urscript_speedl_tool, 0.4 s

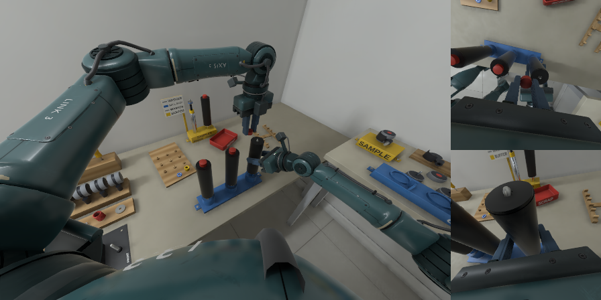R 119 444 428, -58 51 64, 74 0 67, 49. L 81 296 413, 0 100 1, 86 0 51, 23. Base. Head 15 43. Camera 601, 0 69 73, 100 0 0

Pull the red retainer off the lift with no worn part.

speedl(in_tool([0.008, 0.000, -0.004, 0.00, 0.00, 0.00]), a=5) # right
rq_move(165) # right
speedl(in_tool([0.027, -0.187, 0.010, 0.00, 0.00, 0.00]), a=5) # left
rq_move(255) # left
set_base([0.000, 0.000, 0.000])
set_head([0.00, 0.00])
